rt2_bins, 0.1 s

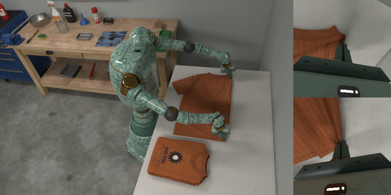R 663 -238 22, 30 1 -95, 95 0 30, 4. L 666 381 22, 30 0 -95, 95 -1 30, 4. Base. Camera 627 -1266 1486, -29 64 -71, 95 27 -14

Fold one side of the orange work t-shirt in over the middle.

0 128 128 128 128 128 128 253 128 128 128 128 128 128 254 128 128 128
